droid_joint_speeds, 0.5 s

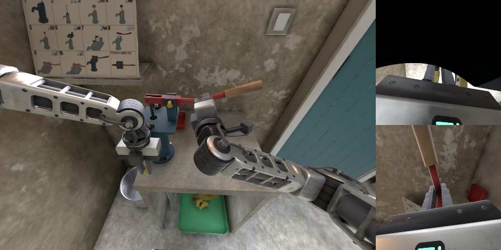R joints 49 20 -71 124 -32 -91 -41, 489 -37 279, 100 0 0, 0 -32 -95, 15. L joints 107 39 -123 119 -82 66 -107, 347 152 97, -11 0 -99, 1 -100 0, 16. Torso joints 353. Base. Head 3 41. Camera 124 4 494, 75 4 -66, 5 -100 0

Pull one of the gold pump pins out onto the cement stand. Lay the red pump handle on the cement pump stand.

[0.00, 0.00, 0.00, 0.00, 0.00, 0.00, 0.00, 1.00, -0.38, -0.09, -0.07, -0.18, -0.35, -0.19, 0.07, 1.00, -0.002, 0.000, 0.000, 0.000, 0.00, 0.00]
